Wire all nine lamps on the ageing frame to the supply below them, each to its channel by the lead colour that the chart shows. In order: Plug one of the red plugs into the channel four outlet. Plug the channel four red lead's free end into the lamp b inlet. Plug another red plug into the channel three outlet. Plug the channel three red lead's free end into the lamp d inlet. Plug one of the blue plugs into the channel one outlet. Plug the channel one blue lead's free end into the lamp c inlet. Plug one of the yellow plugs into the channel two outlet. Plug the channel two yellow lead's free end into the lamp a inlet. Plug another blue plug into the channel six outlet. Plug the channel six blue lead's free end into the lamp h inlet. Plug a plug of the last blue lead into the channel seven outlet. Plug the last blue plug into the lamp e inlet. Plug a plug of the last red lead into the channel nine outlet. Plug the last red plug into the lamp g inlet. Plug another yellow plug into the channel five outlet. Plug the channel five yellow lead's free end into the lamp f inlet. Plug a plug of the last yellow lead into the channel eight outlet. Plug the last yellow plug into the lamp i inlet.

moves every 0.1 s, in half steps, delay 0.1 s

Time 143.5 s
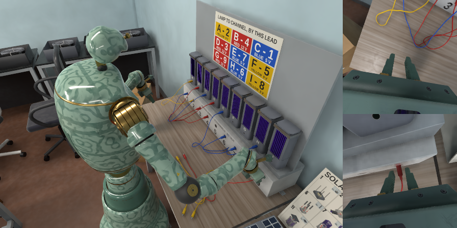C539 R588724407541590517537500407028e503669360 L456706551532593520553500415028e385696513

R495496496
R485490493
R466478490500496500500
R441462491500492500500
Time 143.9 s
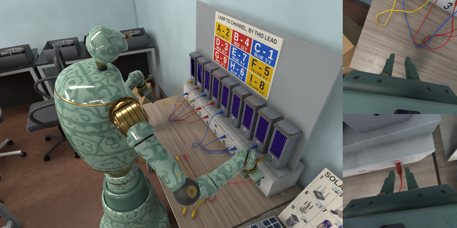C539 R586723406541589517538500407028e503669358 L456706551532593520553500415028e385696513

R416452504502478499500
R400448525502462499500e465452434
R392452549503448500500e472456448
R392458566503440500500
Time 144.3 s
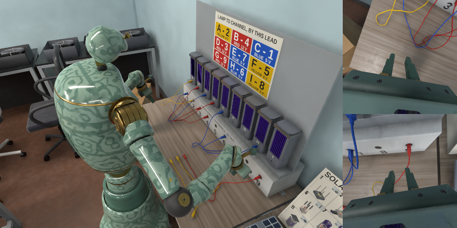C539 R564711410537589527560500420028e494658342 L456706551532593520553500415028e384696513

R391472579503436500500
R393484587503434500500
R392494590503434500500e506518515
R391498589503436500500
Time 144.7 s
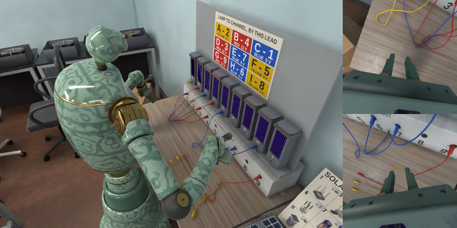C539 R542708427521588542590500456028e495657341 L456706551532593520553500415028e385696513

R392510586504436499500
R396530578504434499500
R401554572504434502500e492562550
R409574566504436502500e485570558
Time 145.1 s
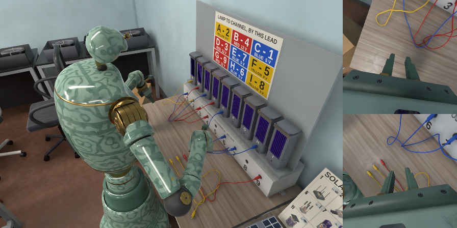C539 R519714444499587549600500503028e495667350 L456706551532593520553500415028e385696513

R423582558503446500500e482564557
R442580549503460500500e481554553
R461566535503476500500
R481546521500490500500
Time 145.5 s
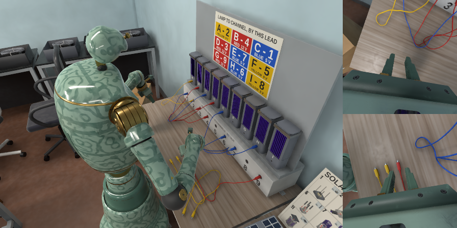C539 R507731455483586547594500533028e491679361 L456706551532593520553500415028e385696513

R494524509
R500510503
hold
hold
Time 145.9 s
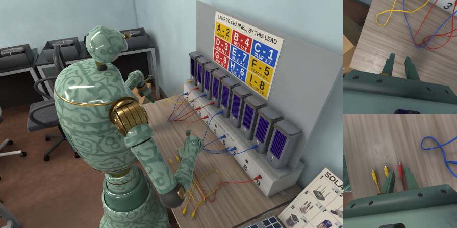C539 R506735456483587547594500534028e490681363 L456706551532593520553500415028e385696513

hold
R500510503500502500496
R500524507500504500500
R499528508
R497524507
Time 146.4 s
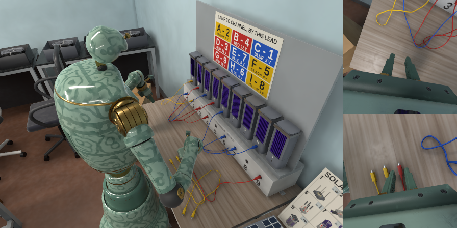C539 R506738457483587547594500533024e488682364 L456706551532593520553500415028e385696513

R498518504
R500512500
R500506500
hold
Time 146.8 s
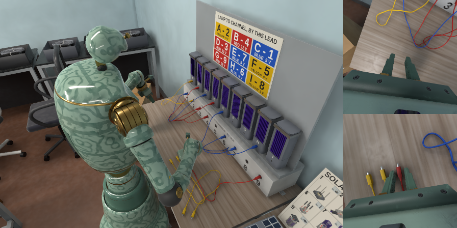C539 R506741458483587547594500533024e488683365 L456706551532593520553500415028e385696513

R500504500500500500486
hold
hold
hold
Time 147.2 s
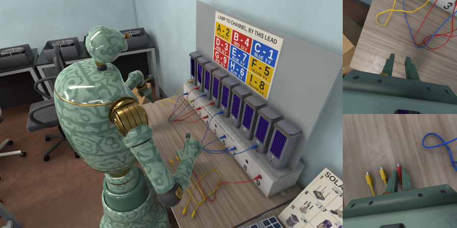C539 R506741458484586548594500533011e488683365 L456706551532593520553500415028e385696513

R497504500500500500494
R497504500500500500494
R497504500498500501494
hold
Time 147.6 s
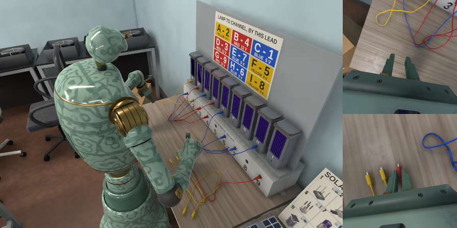C539 R506741458484586548595500533011e488683365 L456706551532593520553500415028e385696513

hold
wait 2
R498490501
R500472500500502500500
R512440499500512500500e509488486
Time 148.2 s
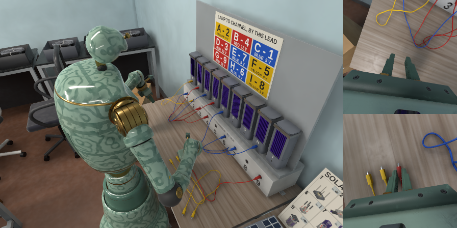C539 R506740458484587547595500532011e488682365 L456706551532593520553500415028e385696513

R525414497500526500500e514482482
R542400497500544500500e517480483
R558398495500558500500e521480488
R574408493500566500500e522486499
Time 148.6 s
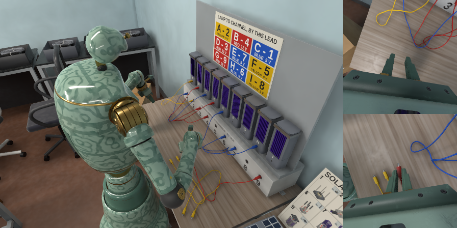C539 R512721457496587550600500508011e492678361 L456706551532593520553500415028e385696513

R586424489500570500500e523492511
R597452484500572500500e519500516
R607474477500572500500e514506522
R614484474500572500500
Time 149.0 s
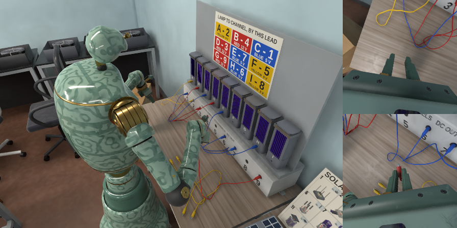C539 R531708454521587545591500458011e496678364 L456707551532593520553500415028e385696513

R616484476499572498500
R616478490499570498500
R617474504499566498500
R607476514499552498500
